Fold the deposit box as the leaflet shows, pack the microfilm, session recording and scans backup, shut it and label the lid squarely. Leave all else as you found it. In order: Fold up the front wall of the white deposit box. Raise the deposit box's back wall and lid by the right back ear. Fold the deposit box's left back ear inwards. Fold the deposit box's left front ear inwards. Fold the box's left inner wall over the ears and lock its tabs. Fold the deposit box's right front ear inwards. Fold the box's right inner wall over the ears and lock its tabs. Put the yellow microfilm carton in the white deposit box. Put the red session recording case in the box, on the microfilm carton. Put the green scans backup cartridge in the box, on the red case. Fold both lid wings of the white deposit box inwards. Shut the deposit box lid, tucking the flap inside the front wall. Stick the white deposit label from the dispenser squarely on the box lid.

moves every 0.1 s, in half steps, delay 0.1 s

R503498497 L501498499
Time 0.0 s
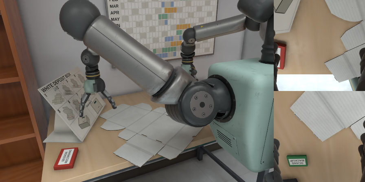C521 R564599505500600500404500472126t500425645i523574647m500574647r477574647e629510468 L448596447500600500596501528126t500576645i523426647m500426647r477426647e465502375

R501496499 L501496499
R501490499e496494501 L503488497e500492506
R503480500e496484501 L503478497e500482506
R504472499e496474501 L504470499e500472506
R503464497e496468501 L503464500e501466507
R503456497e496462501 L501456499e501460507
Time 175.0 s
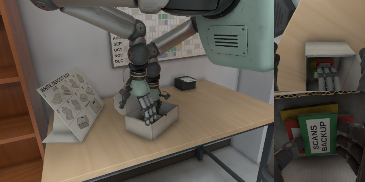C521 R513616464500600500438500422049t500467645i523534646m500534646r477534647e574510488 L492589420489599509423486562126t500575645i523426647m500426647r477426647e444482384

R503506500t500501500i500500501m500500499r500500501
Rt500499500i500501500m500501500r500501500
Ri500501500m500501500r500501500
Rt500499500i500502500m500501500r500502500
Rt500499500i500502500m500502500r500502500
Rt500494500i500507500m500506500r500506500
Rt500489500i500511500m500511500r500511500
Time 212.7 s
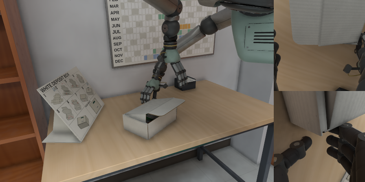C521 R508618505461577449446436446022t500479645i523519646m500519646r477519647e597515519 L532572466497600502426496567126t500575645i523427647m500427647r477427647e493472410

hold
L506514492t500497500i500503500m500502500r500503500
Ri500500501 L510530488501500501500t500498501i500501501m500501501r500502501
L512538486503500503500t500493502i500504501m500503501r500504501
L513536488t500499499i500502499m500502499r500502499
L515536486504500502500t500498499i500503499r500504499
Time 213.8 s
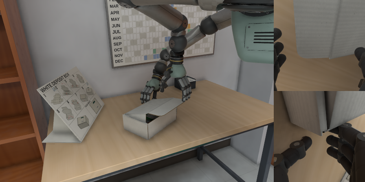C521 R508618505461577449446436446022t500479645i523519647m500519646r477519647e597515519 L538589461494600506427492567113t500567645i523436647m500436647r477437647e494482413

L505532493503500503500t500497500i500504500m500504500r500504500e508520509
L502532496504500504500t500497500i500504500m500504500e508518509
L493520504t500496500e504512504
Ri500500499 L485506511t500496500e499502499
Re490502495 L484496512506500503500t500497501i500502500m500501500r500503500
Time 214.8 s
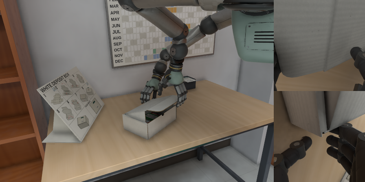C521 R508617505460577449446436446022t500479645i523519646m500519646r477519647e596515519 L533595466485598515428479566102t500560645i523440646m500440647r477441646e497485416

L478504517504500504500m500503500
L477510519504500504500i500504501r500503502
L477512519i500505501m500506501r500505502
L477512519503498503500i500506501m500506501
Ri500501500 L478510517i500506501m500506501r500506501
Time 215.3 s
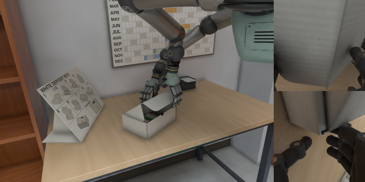C521 R507617506460576449445436446022t500479645i523518647m500519646r477519647e596515518 L528597470482597517429476566102t500559645i523439646m500440646r477439646e497486416

L479510516t500502500i500504501m500504501r500502501
L481510515t500494501i500504501m500504501r500503501
Ri500502500 L481510515503500500500t500487501i500506501m500506501r500505501
L481510515504500502500t500481501i500508501m500509501r500509501
L481508515t500484501i500508501m500509501
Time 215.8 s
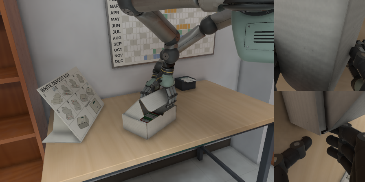C521 R507617506460576449445436446022t500479645i523519646m500519646r477519647e596515519 L523600475481596518429474565095t500556645i523443647m500443646r477442647e497488416

Ri500502501 L490508507t500486501i500509501m500510501r500509501
L497506500t500488500i500509500m500509500r500508500
L500504497499500499500t500491500i500506500m500506500r500506500
Lt500496500i500501500m500502500r500501500
Lt500499500i500498500m500499500r500498500
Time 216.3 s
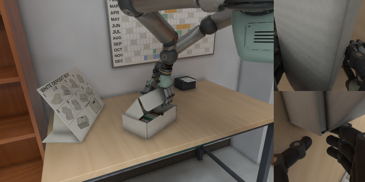C521 R508617506460576449446436446022t500479645i523519647m500519646r477519647e596515519 L521600477479596520430471565081t500550646i523451647m500451647r477450647e497488416

L503502494t500501500
L513494485501500501500t500499500i500501500r500501500
L524486476505500506500m500501500
L528478472505500506500t500498500i500501500m500501500r500501500
L527474473t500497500i500502500m500502500r500502500
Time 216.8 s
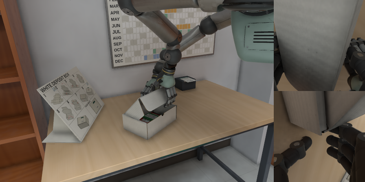C521 R508618505461576449446436446022t500479645i523520647m500519646r477519647e596515519 L524598474476594523431467564086t500553645i523449647m500449647r477448647e497488416

L524472476501498501500t500497500i500501500m500501500r500501500
L522470477t500499500i500499500m500499500r500499500
L521468478t500502501i500495500m500495500r500495500
Ri500499499 L519466480t500498501i500499500m500499500r500499500
L519466480t500500501i500499500m500499500r500499500
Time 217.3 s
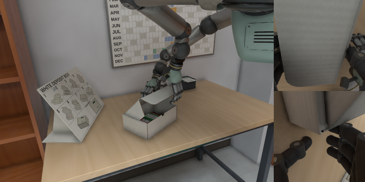C521 R508618505461576449446436446022t500479645i523520647m500519646r477519647e596515519 L530591469475594524431466563088t500554646i523448647m500448647r477446647e498483416

L519466480t500498500i500501500r500503500
L518466481497500500500t500500499r500502500
L512464486i500501500m500502500r500500499
L507462493497500497500t500500499i500502500r500502499e499470493
L502462496496500496500t500497500m500503500r500501500
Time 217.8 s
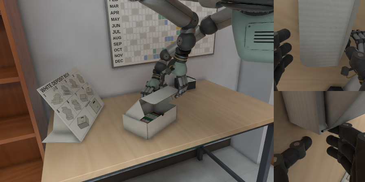C521 R508618505461576449446436446022t500479645i523519646m500519646r477519647e596515519 L534582465475594522430467564086t500552645i523448647m500448647r477448647e498477416

L500474497t500500499i500501500m500501500r500501500
hold
Lt500501500
hold
Lt500499500i500501500m500502500r500502500
L502500496503500500500t500495500i500505500m500505500r500505500
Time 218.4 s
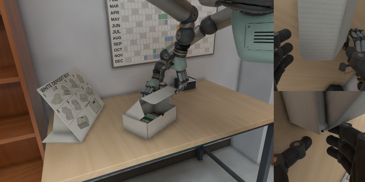C521 R508618505461576449446436446022t500479645i523519646m500519646r477519647e597515519 L534577465477595521430469564084t500552645i523449647m500450647r477449647e498473415

L500502497504500502500e506492503
L500502497504500504500i500504500r500504500e512486508
R502498496 L500500497504500504500t500499500i500501500m500501500r500501500e508496506
L500504500504500504500t500494500i500503500m500504500r500503500
L496508501t500499500i500501500m500501500r500501500
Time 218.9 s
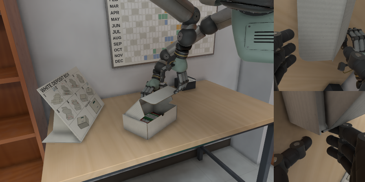C521 R508617505461576449446436446022t500479645i523519646m500519646r477519647e596515519 L534578465475594524431465563076t500548645i523454647m500454647r477454647e500471416

L494512503503500503500t500498500i500502500m500502500r500502500
L494516503503500503500t500501500i500500499m500499500r500500499
L496520501504500504500i500500499r500499500
L496522501504500504500i500499500r500499500
L493526504504500504500
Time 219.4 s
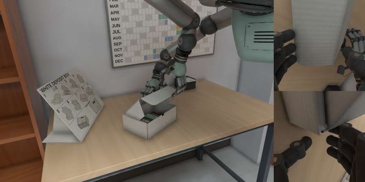C521 R508618505461576449446436446022t500479645i523519646m500519646r477519647e596515519 L532583467472592526432461562073t500546645i523455646m500455646r477455646e501474418

L487530509504500504500i500500501r500501500
L482530513504500504500
Ri500500501 L481528515t500498500i500502500m500502500r500502500
L481526515t500499500i500500499m500501500r500501500
L481522515t500495500i500502500m500503500r500503500
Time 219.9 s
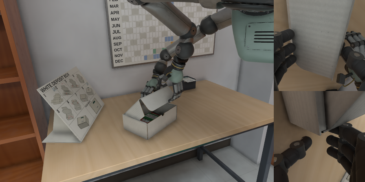C521 R508617505461576449446436446022t500479645i523519647m500519646r477519647e596515519 L529591470469591528433458561073t500546645i523454647m500455646r477454646e501480419

L484518512t500489499i500506500m500506500r500506500
L487516509501500499500t500488499m500507500r500507500
L488514508500500497500t500496500i500503500m500503500r500503500
L488514508497500497500t500497500i500505500m500506500r500506500
L487514509496500496500t500497500i500506500m500507500r500507500
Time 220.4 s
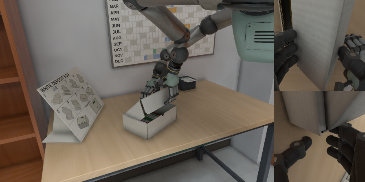C521 R508617505461576449446436446022t500479645i523519647m500519646r477519647e596515519 L525595474470591528433459562063t500539644i523458647m500458646r477457646e500484418

L485512511493500493500m500506500r500506500
L485512511495500491500t500496500m500505500r500505500
Ri500500499 L485512511495500491500t500495500i500503500m500504500r500504500
Li500503500m500504500r500504500
Lt500496500i500504500m500505500r500505500
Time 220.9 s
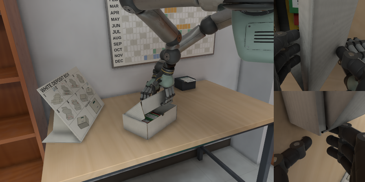C521 R508617505461576449446436446022t500479645i523519647m500519646r477519647e596515519 L521599477476595522430467564054t500535644i523463647m500463647r477462646e498486417

Lt500495500i500505500m500506500r500506500
Lt500494499m500506499
Lt500493499i500505499r500505499
L500500497t500495499i500503499
Lt500497500i500501500m500502500r500503500
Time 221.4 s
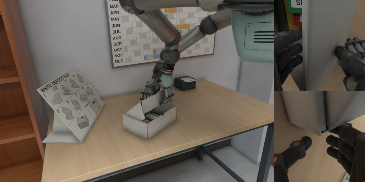C521 R508618505461576449446436446022t500479645i523519646m500519646r477519647e597515519 L521599477476594523430467564049t500533644i523467646m500467646r477466646e498486417

Lt500498500m500501500r500501500
Lt500499500i500499500
Ri500500501 Lt500499500m500501500
L502500496499500499500r500501500
L506504492495500494500t500499500m500501500
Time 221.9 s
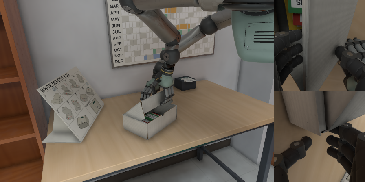C521 R508618505461576449446436446022t500479645i523519647m500519646r477519647e597515519 L521599477476594523430467564050t500534645i523466646m500466646r477466647e498486417

L510508488491500490500t500499500m500501500r500501500e503500503
L512512486489500488500t500499500m500501500r500501500e501504501
L512512486489500488500t500499500i500499500m500499500r500499500e497516500
L513514485486500485500t500499500e497520497
L513514485485502484500i500499500
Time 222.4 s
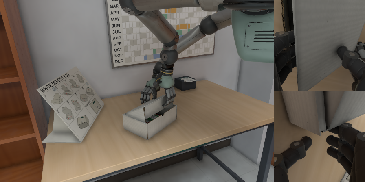C521 R508617505461576449446436446022t500479645i523519647m500519646r477519647e596515519 L524601474484598514428479566056t500538645i523464646m500464647r477464647e498487417

L515512484482502481500t500498500i500499500m500500499r500500499
Ri500500499 L515510486480500478500t500499500i500497500m500497500r500497500
L515514486479500474500t500502500i500493500m500494500r500494500
L513518485480500475500t500499500r500495500
L509520489485500484500t500502500i500493500m500494500r500494500
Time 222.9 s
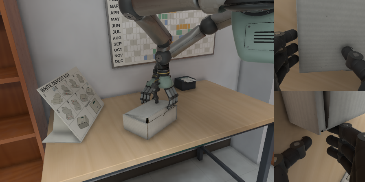C521 R508618505461576449446436446022t500479645i523519646m500519646r477519647e597515519 L527605471502600498426503568069t500546645i523458647m500458647r477458647e498491417

L508518490492500491500t500505500i500493500m500493500r500493500
L506512492t500508500i500494500m500494500r500494500
Lt500507500i500497500
Lt500506500
Lt500506500
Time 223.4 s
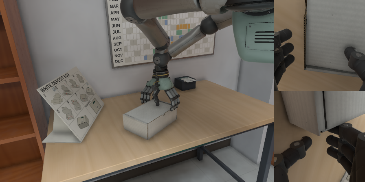C521 R508617505461576449446436446022t500479645i523519646m500519646r477519647e597515519 L529607470507600494426509567081t500550644i523450647m500451647r477450647e498494417

hold
hold
R505480517 L499486499
R514456536 L496462498t500508501i500498500m500498500r500499500
R529430538 L481446506500500500500t500504501i500497500m500496500r500497500
R547418525t500498500i500502500m500502500r500502500 L464446514504500504500t500501500i500497500
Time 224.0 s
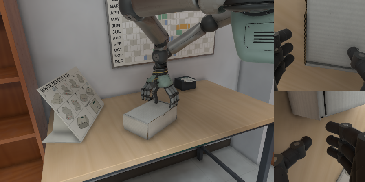C521 R510612510461577449446436446022t500479645i523519646m500519646r477519647e598512520 L528602471507600494427510567088t500556645i523450647m500450647r477450647e498492417

R560414524499506501500 L444452522508500509500t500498500
R568426527497516500500 L431464528509500510500
R579450539496530501500 L421470532511500512500e500472497
R586472549493542504500e627492511 L419472533511500512500e500476497
R591488555491548505500e627498500 L422472533511500512500
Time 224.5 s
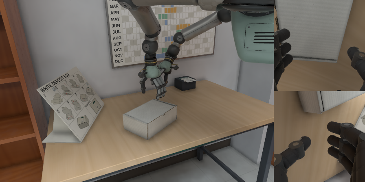C521 R527594520452575455438434456026t500477645i523521646m500520646r477521647e623501529 L510592479499600501426498567090t500555645i523448647m500447647r477448647e496483414

R590492556491550505500 L428474531509500510500
R587496553491552505500 L455484516507500507500
R587494553491552505500 L484492504
R587494553493552507500
R587494553493552507500 L502498496
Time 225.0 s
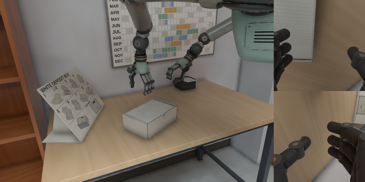C521 R551592536432569477430429495026t500477645i523521646m500521646r477521647e657501525 L498587484493599507427490567090t500555645i523448647m500447647r477448647e495480414

R587494553493550504500
R588496555493550504500
R585496555493552507500
R584494553493552507500
R584492553494552505500
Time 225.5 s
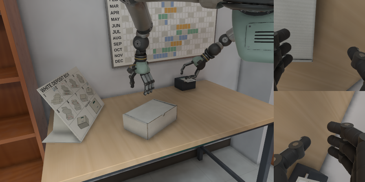C521 R574591552425565508440427532026t500477645i523521646m500521646r477521647e678496515 L498587484493599507427490567090t500555645i523448647m500447647r477448647e495480413

R587494553493552504500
R585496552493550504500
R583498552494550505500
R570512544494544505500e512502489 Le504500504
R552524533496534504500
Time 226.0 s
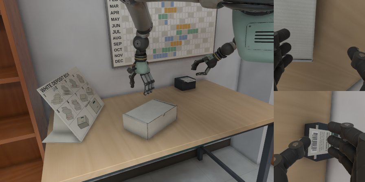C521 R597591568433564537466428561026t500477645i523521646m500521646r477521647e688490508 L498587484493599507427490567090t500555645i523448647m500447647r477448647e495480413

R528516518499518501500
hold
R500498497
hold
R499500499503500500500
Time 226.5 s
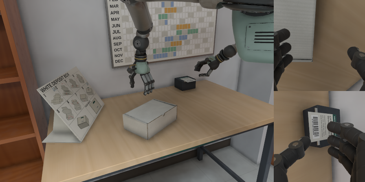C521 R602594572437564544474429565026t500477645i523521646m500521646r477521647e688491508 L498587484493599507427490567090t500555645i523448647m500447647r477448647e495479414

R494518503513500505500
R488538505525500510500
R484548506532500511500
R484546509533500513500
R485544508533500513500
